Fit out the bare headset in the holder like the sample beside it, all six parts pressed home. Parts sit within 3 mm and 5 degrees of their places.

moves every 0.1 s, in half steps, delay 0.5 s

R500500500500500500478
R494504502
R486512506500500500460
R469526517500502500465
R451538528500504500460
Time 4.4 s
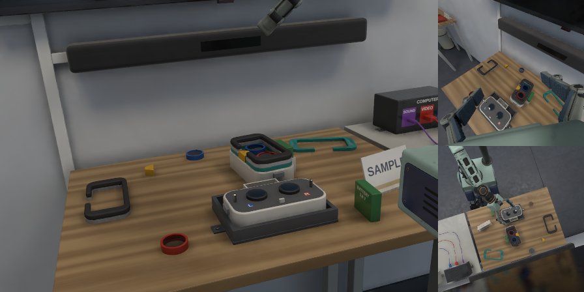C520 R524509447439562549540470587138e602423345

R443546530498506500470
R451542528498506500500
R455536523500506500500
R461532523500506500478
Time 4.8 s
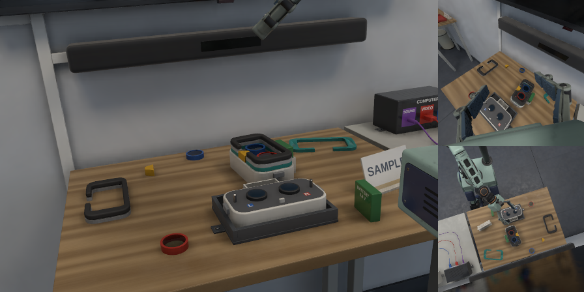C520 R522511448439562549540470587109e601422347

R465528521498504500500
R473524517498504500500
R474522515500506502500
R474524515500506500500
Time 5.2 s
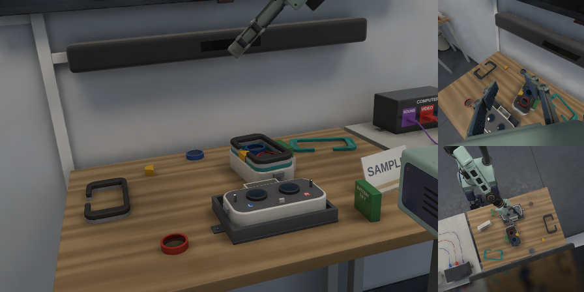C520 R510520454442563551543472586072e594421362

R475524517498504500496
R469528517498506500500
R465532521498508500500
R455536521498510500500
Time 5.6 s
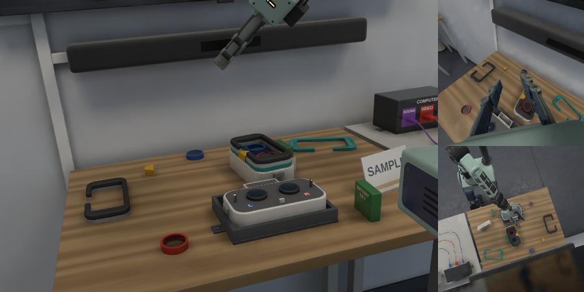C520 R503527458444564552546473584050e587422373

R453542528496512500500
R445550534494516500500
R437562538492522500500
R431566538492524500500
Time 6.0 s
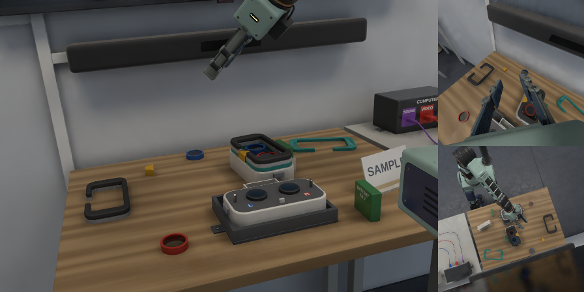C520 R497532461445565553550474583046e579424379

R433566540492528500500
R435566540490532502500
R437566538488532504500
R443566538488534504500
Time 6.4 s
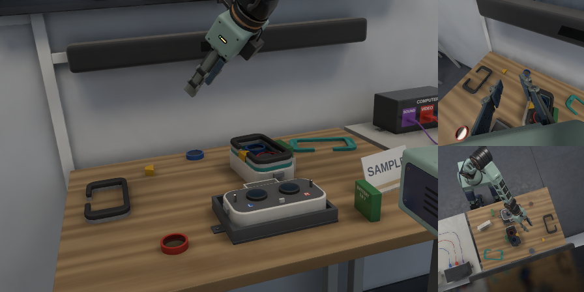C520 R486543468451568555558478578046e559431380

R447564538488536504500e445578532
R449564536488536506500e457578543
R455560537488536508500e466578549
R457564537488536508500e472584555
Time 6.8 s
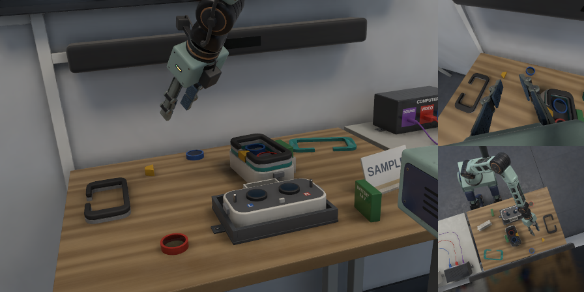C520 R471557476463572559574484566046e536446381

R461566535490534508500e480588559
R469566533492530506500e490588556
R477558529494522506500e496578550
R487542520498510504500e499552532
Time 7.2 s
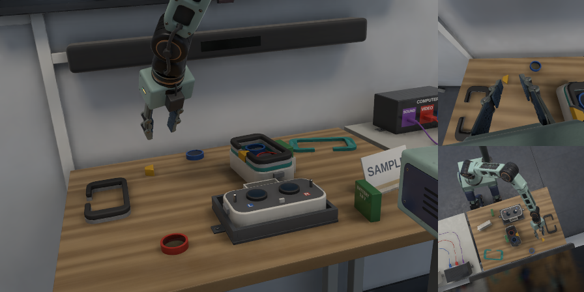C520 R459571484476576560589491545046e523463387

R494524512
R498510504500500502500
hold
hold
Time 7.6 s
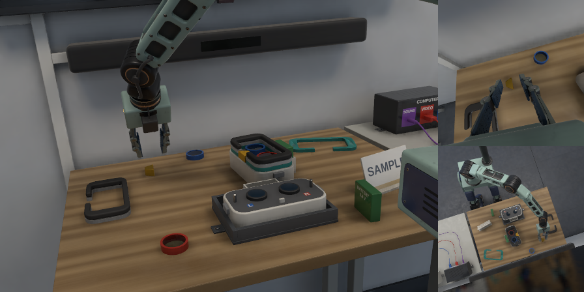C520 R451585491488580559597498523046e518482400

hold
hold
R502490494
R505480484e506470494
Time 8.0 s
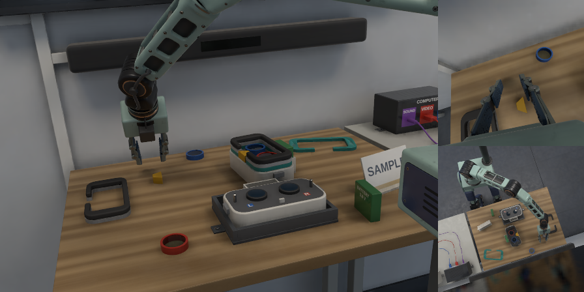C520 R450590493488580559598500520046e518490405

R515478460500498500500e507448484
R524484435e509432466
R524502427500498500500e501448458
R524518439e493472458
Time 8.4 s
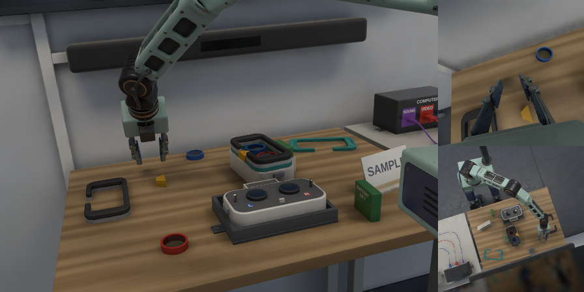C520 R450589493488580559598500520046e518490405

R517528465e489496472
R506526488e492510490
R502518498e496510500
Re500504502
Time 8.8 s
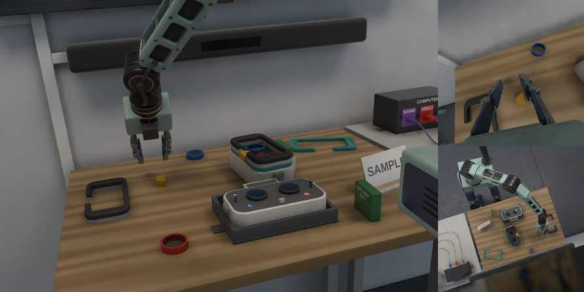C520 R454585483487580559598500521046e520480400

hold
hold
R504510498498498500500
R508518494
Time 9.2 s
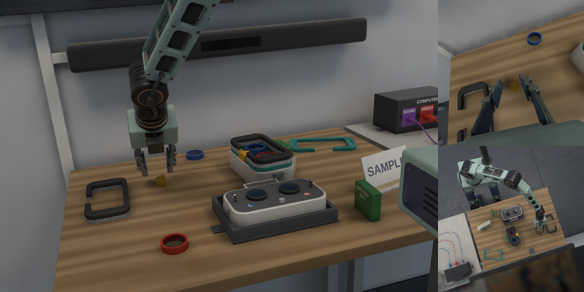C520 R457591477487580559598500521046e518477394

R508524494
R502520496500498500500
R502514500
hold
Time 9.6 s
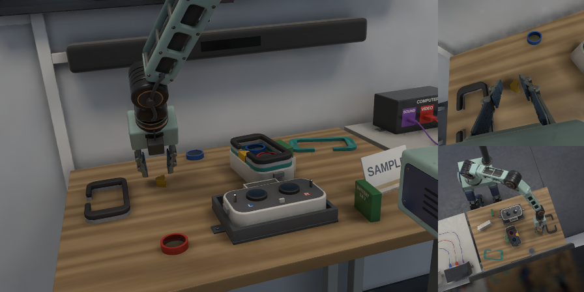C520 R457591477487580559598500521046e518478394

hold
R500500500500500500465
hold
hold
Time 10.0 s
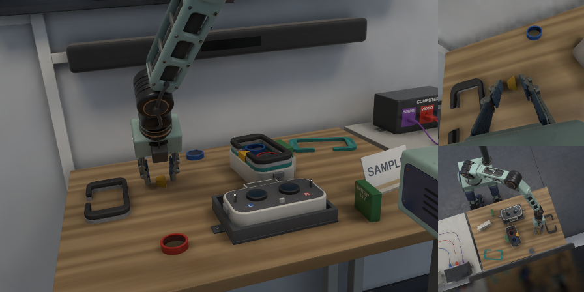C520 R458595476486580558597500523046e517479394

hold
hold
hold
hold
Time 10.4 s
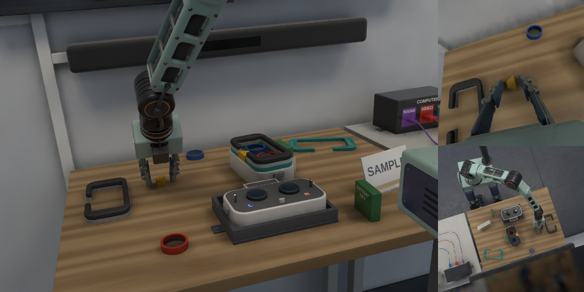C520 R458596476486580558597500523040e517480394

hold
R500488498
R502474498500504500500
R512450490500512500500
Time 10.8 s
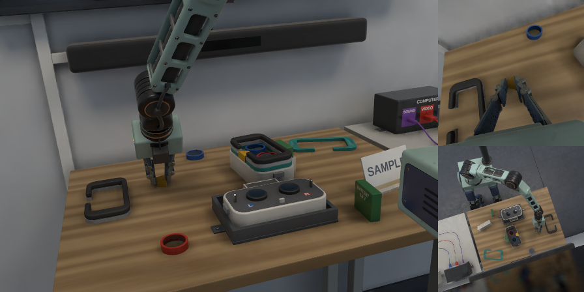C520 R458596476486580558597500523021e517480394

R523434481500522500500
R539430465500534498500
R557440452500542498500
R566448444502550498500
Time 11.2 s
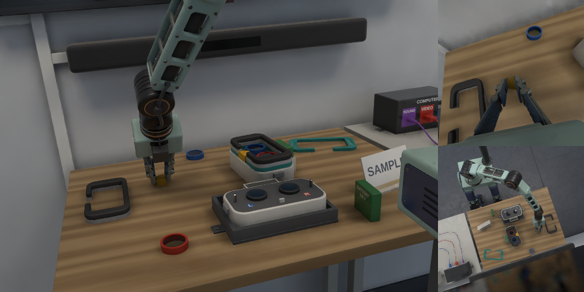C520 R458594476486580558597500523021e517479394

R570458442500556498500e509470472
R570470444500560498500e512478494
R570480446500560498500e510486502
R568484446500558498500e508490508
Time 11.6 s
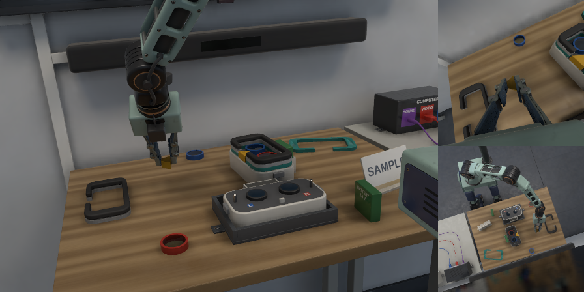C520 R465581470498580560600500504021e520470389

R566488444500558498500e511492518
R570490442500560500500e515492524
R572494442500558500500e519490529
R576498440500558498500
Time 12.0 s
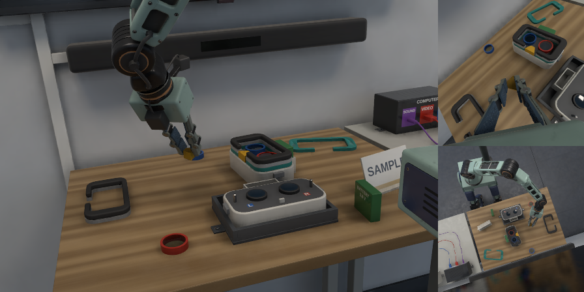C520 R480573458521580556593500464021e523462383

R578502437498556498500
R580508435498550500500
R580512435500542500500
R570518444500530498500
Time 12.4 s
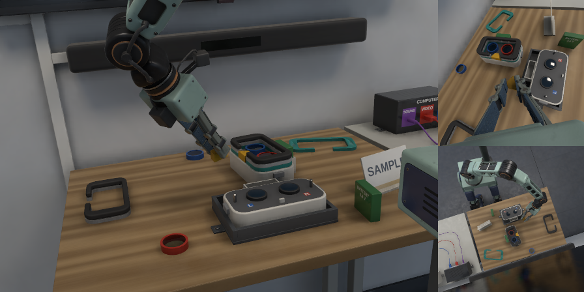C520 R494570445543580543570501428021e525459385

R553526456500518498500
R531528473
R516524487498504500500
R506514496
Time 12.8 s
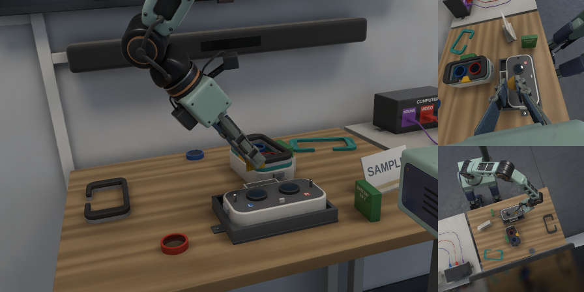C520 R511571432555580524539501408021e529455388

hold
hold
hold
R498502500
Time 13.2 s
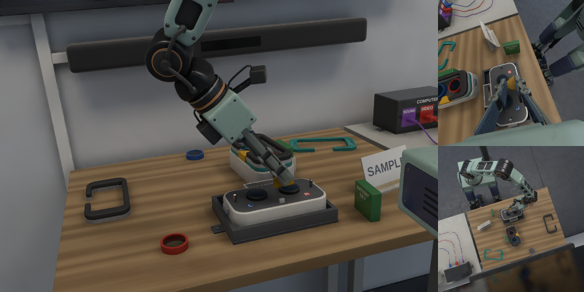C520 R521576424558579517528501404021e531453386

R496506496
R496508494
R496508494
R496508494500498502500
R496510494
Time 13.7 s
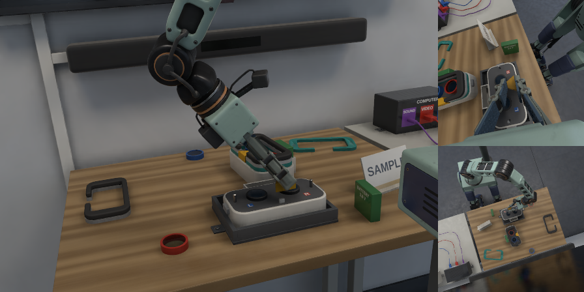C520 R521577424558580516527500404021e530454387

R498510494
R500512498
R500512500
R500510500
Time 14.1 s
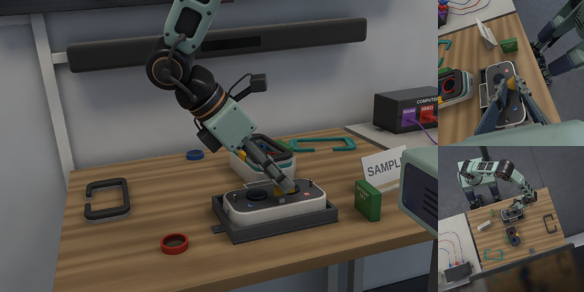C520 R520579423558580516527500404021e530455387

R500510500
R500512500
R500512500
R500514500
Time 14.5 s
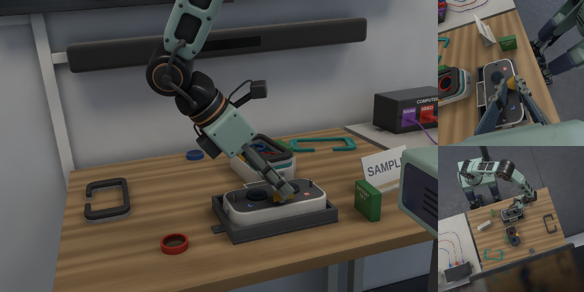C520 R520581422558580517528500404021e529456387

R500518500
R500522500
R500526500
R500532500
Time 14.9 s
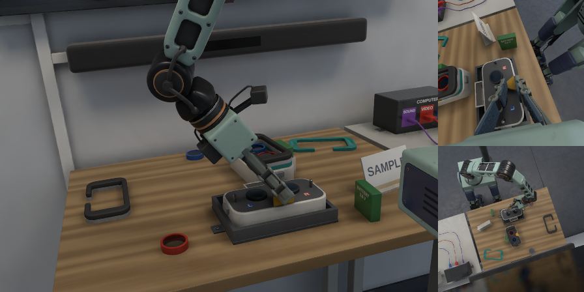C520 R520583422558580517528500404021e528457387

R498502502500500500500
hold
R500502500500500502500
hold
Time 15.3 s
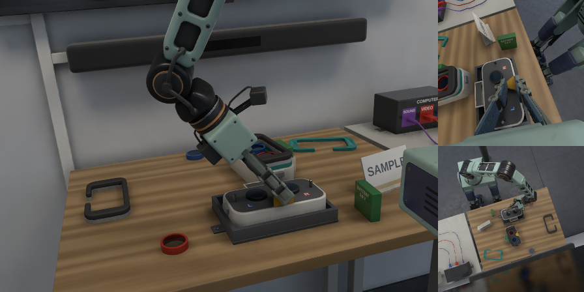C520 R520583422558580517528500404021e527458387

R500502500
hold
R502502500500500500510
R502502498500500502507
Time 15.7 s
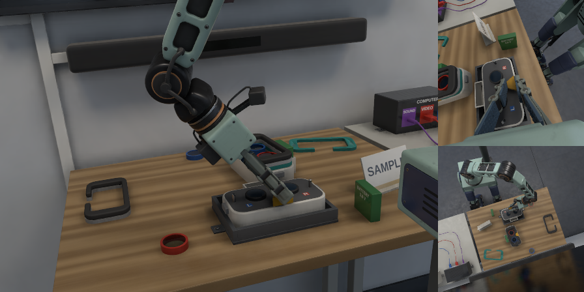C520 R520583422558580517528500404021e527458387

hold
hold
R500498502
R500490502
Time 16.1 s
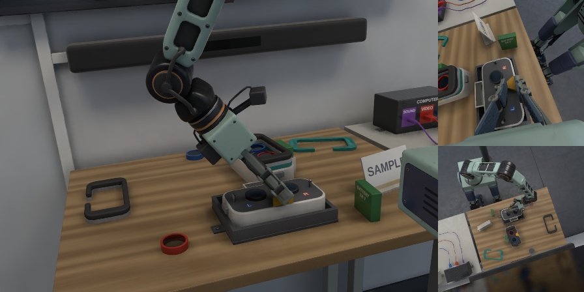C520 R520583422558580517528500404021e527457387

R500478502
R496464506500498500500
R493454516500496500522
R481448543500492498500
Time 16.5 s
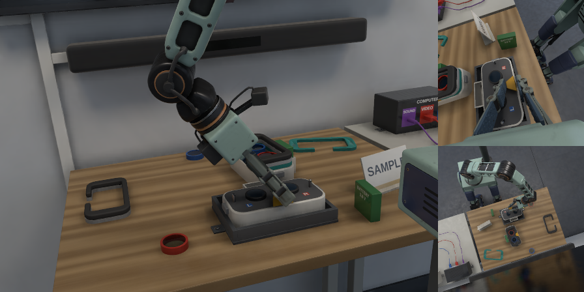C520 R520583422557580517528500404028e528457387

R470450571500488498540
R463462591500482498537
R461474597500476500500
R459484601502470500500
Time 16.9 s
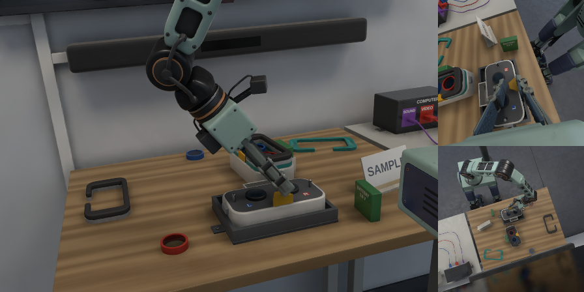C520 R520578423557580517529500404028e530454387

R457490601502466500500
R457496599502460498500
R457500597502456498500
R457506595502450500500e496512514
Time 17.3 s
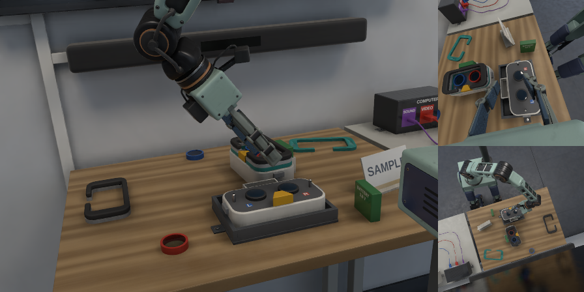C520 R513568438555580523539500408070e532453390

R459510591502444500500
R463514583502442500500
R464516575502440500500
R468518567502440502500
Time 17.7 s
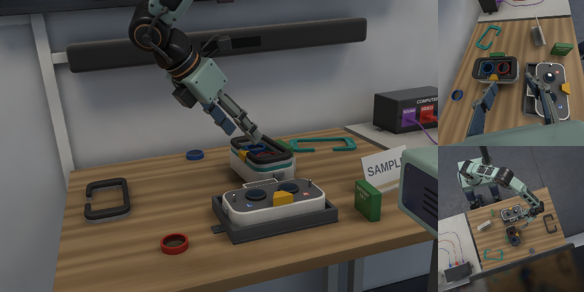C520 R504566460548579537561499421074e531458396

R468518563502440502500
R472520559502440502500
R474522555500440502500
R476524549500440502500
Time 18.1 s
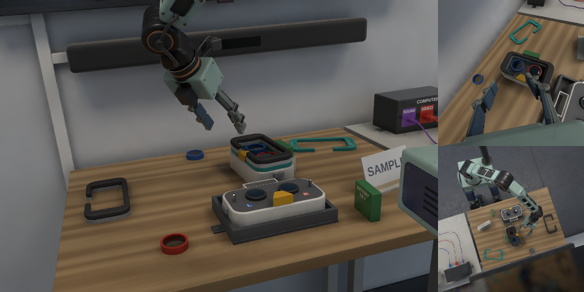C520 R496568480531579553587499451074e531460401

R475526547500442502500
R477530545500442502500
R477532545500442502500
R479534539500446502500
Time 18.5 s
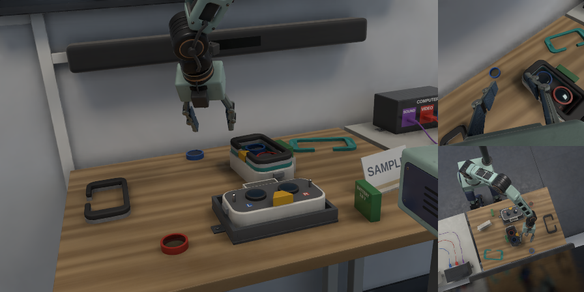C520 R489572494505578563600499493074e535459406

R479536533500450502500
R477540531500454502500
R475546535500462502500
R477544535502472504500
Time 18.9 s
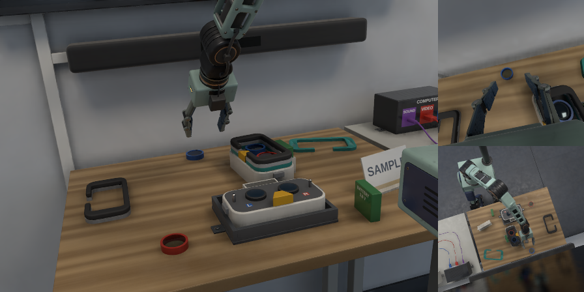C520 R484577505478577559593499535074e540461414

R483532523
R488522508
hold
hold
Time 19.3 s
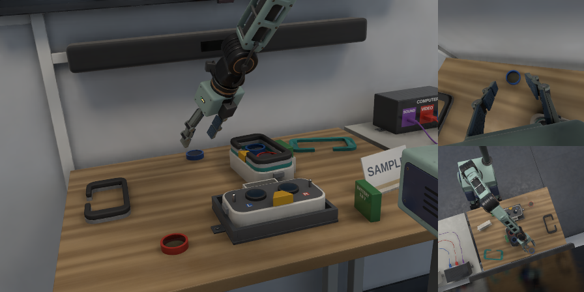C520 R480585512459577548576499565074e554470431

R500500500
hold
hold
R498508504498500500500
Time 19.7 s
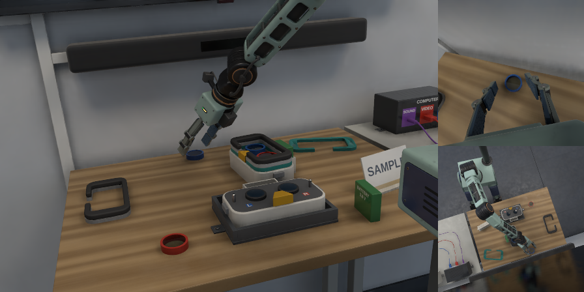C520 R477592517454577545570499572074e564484442

R498514508
R500516510
R496514506
R496508506500500502500
hold
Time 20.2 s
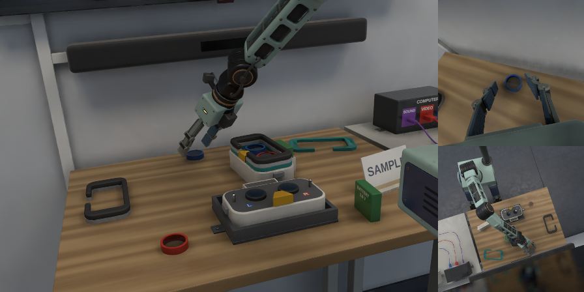C520 R477592517454577545570499572074e564484442

R500500500
R500500498500500500464
R500500500
hold
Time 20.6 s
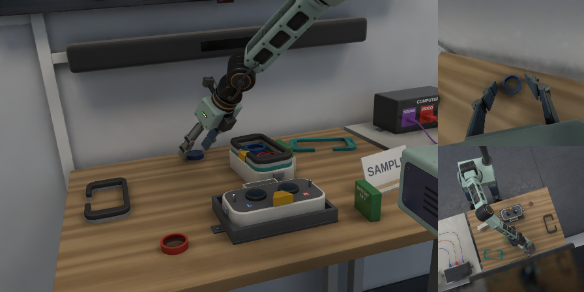C520 R477595519454577545570500572074e565489444

hold
hold
hold
hold
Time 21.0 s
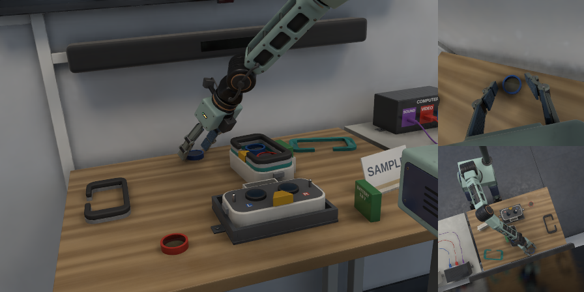C520 R477596519454577544570501572070e565490445

hold
hold
hold
R500488498
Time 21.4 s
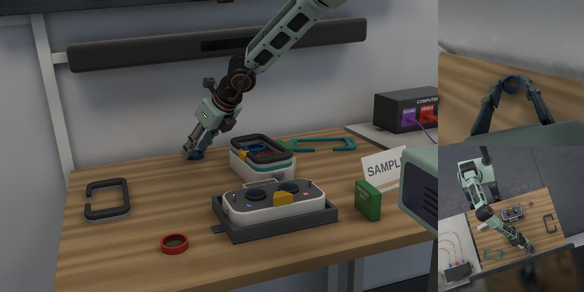C520 R477596519454577544570501572048e565490445

R502472496500498500500
R507448482500492500500
R515432466500486500500
R522430443500478500500
R528442425498474500500
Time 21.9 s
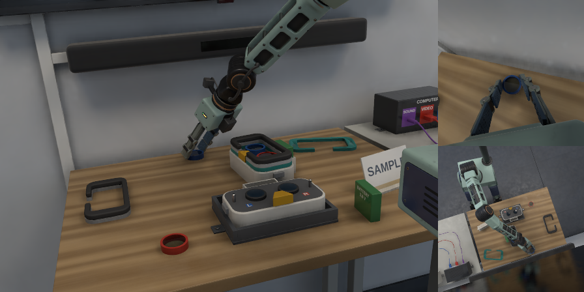C520 R477595519454577544570501572047e565490445

R531454415498470500500
R533462409500466500500
R533472409500462500500
R533478409498462500500
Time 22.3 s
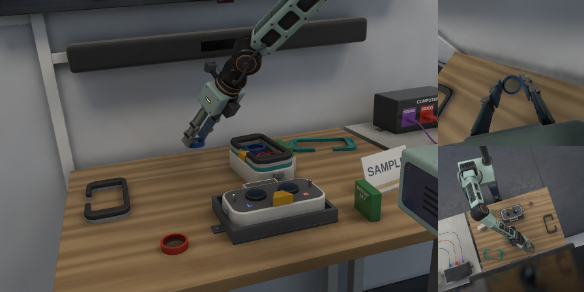C520 R479583514451576542564500577047e571481444

R533482413498462500500
R531486413498460500500
R531488413498460502500
R533492413498462502500
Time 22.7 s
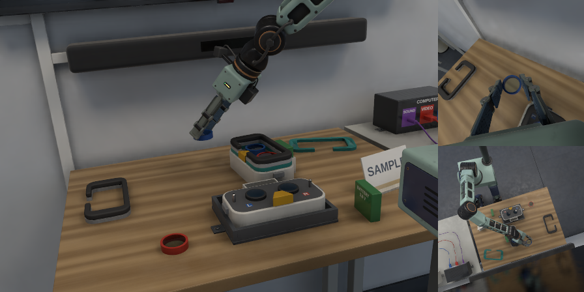C520 R486574496443577530546499589047e588471442

R533494409500462500500
R533498409500462500500
R535502407498462500500
R535506407498464500500
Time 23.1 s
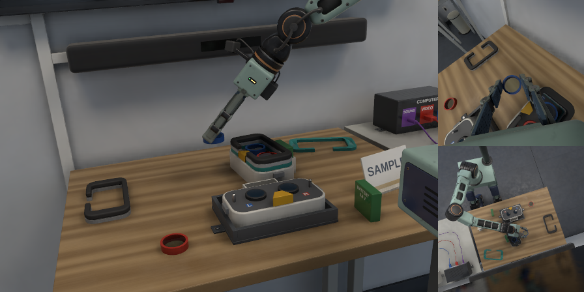C520 R493570477437577512519500598047e610475444

R535510403498468500500
R535516405498472500500
R531522415498478500500
R526528433498484500500
